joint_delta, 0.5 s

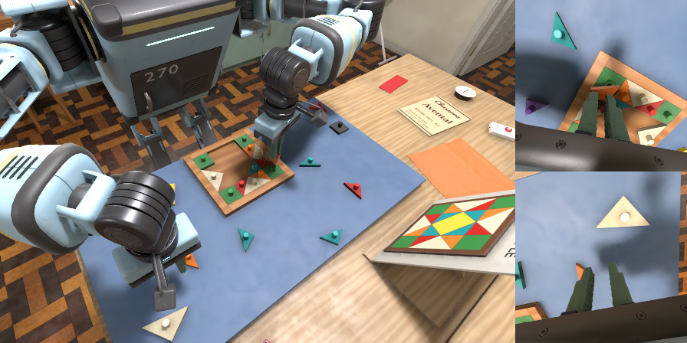R joints 119 42 -90 86 -89 92 -135, 573 -261 84, -1 0 -100, -1 -100 0, 22. L joints 124 24 -93 105 -84 88 -83, 458 61 97, 0 0 -100, 28 -96 0, 11. Torso joints 395. Base. Camera 786 -258 578, -48 40 -78, 60 80 4

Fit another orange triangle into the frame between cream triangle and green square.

R495457503314488497445500 L483351515415490502344489
